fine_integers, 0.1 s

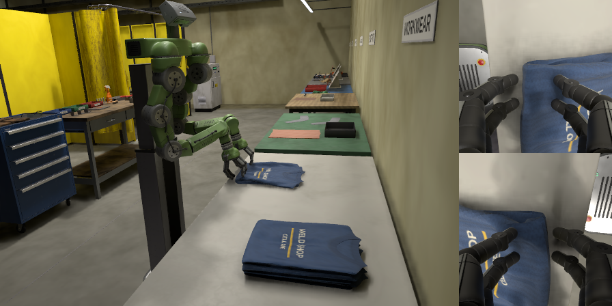R 315 23 837, 31 1 -95, -95 -1 -31, 45, tips 19 -30 146, 18 30 146, -18 30 146, -18 -30 146. L 314 209 836, 31 1 -95, 95 1 31, 44, tips 19 30 147, 18 -30 146, -18 -30 146, -18 30 146. Base. Camera 764 -1614 1448, -27 92 -28, 96 27 -5
31481,2272,83673,-20637,20397,-3191,4453,1876,-3030,14650,1842,3023,14645,-1842,3009,14631,-1842,-3046,14636,31399,20944,83649,20369,20659,3319,4443,1851,3026,14674,1842,-3017,14638,-1842,-3033,14643,-1842,3047,14631,0,0,0

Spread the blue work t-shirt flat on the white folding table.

31001,2268,84152,-20635,20400,-3183,4418,1876,-3095,14633,1842,3044,14656,-1842,2981,14629,-1842,-3095,14638,30918,20939,84123,20371,20661,3312,4396,1851,3053,14686,1842,-3038,14643,-1842,-3085,14641,-1842,3020,14630,0,-24,-1
